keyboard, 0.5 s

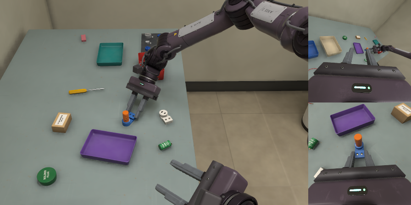R -77 787 818, -40 67 -63, -85 -1 53, 29. L 29 468 323, -62 35 70, 53 -46 71, 38. Camera 1606, 0 67 74, 100 0 0

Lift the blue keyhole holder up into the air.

R> d1 r35 s3 x29 L> a10 f18 w13 i2 q2 l7
